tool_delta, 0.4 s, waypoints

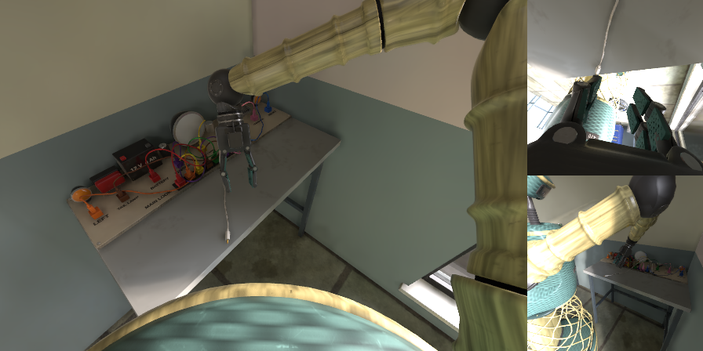R -63 434 379, 11 84 -54, 96 4 27, 54. Base. Camera 566, 0 74 68, 100 0 0

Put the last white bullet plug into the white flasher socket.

R480447600510457519500
